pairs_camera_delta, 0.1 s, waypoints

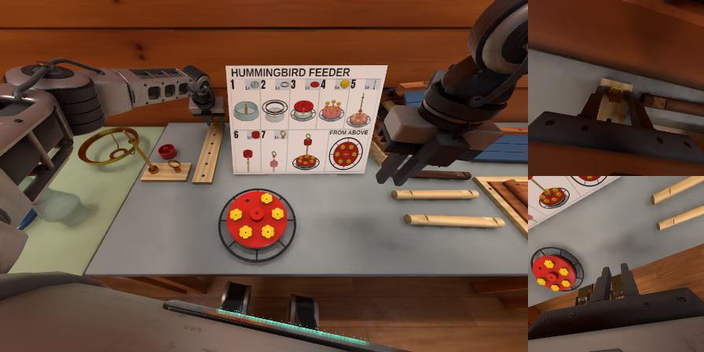R 228 2 316, 0 63 78, 98 14 -11, 19. L -189 -209 688, -1 25 97, 100 -1 1, 43. Base. Head 10 52. Camera 446, 0 -62 -78

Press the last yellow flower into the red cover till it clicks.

R: position x=-1 y=+0 z=+0 rotation rx=+0.2 ry=+0.1 rz=+0.1 | L: position x=+0 y=+2 z=+5 rotation rx=-0.1 ry=+0.1 rz=+0.0 | base forward=+0 left=+0 turn_left=+0.0 | head pan=-0.1 tilt=-0.1
